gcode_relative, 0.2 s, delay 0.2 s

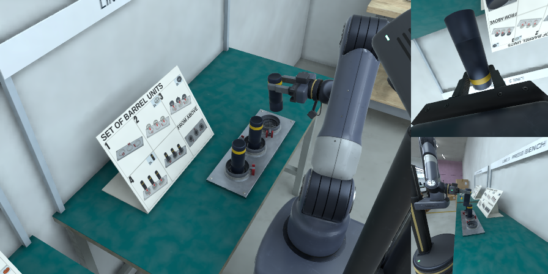R 357 -392 267, 99 0 -15, 0 100 0, 44. Base. Camera -5 666 1069, 37 -62 -69, -86 -50 -1

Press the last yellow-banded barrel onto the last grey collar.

G91 G1 X7.0 Y-12.4 Z-38.6 A-0.3 B-2.2 C-0.1 S32.2
